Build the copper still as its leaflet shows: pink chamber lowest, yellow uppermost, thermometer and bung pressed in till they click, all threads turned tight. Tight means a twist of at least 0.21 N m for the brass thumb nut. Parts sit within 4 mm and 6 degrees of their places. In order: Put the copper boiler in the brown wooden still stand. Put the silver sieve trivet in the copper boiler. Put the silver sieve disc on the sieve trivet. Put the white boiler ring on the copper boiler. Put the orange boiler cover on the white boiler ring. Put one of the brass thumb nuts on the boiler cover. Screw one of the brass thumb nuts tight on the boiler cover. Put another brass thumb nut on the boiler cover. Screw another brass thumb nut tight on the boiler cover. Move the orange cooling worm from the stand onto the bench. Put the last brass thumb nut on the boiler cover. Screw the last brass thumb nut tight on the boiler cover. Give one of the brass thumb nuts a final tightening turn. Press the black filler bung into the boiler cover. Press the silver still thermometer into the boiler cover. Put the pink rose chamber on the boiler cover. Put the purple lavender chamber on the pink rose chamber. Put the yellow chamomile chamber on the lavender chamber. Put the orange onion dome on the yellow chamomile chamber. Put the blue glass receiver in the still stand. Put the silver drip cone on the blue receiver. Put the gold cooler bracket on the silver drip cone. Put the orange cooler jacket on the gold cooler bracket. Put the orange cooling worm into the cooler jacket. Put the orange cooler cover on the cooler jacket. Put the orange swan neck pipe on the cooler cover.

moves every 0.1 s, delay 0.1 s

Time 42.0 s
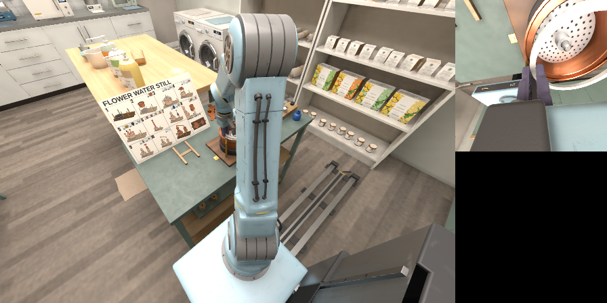C549 R496630387500600500576500565008e511527326

hold
hold
R497504503
R494508505500500501500
R495509504
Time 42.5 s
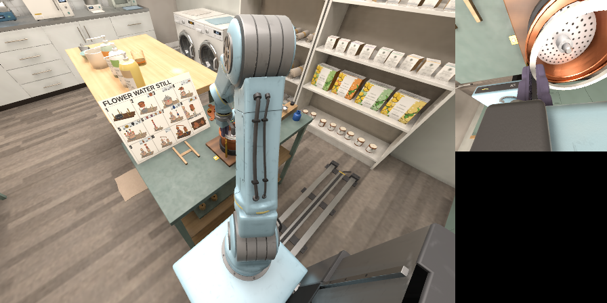C549 R495631387500600500576500565008e511527326

R498507501
R500504500
hold
R500501501
hold
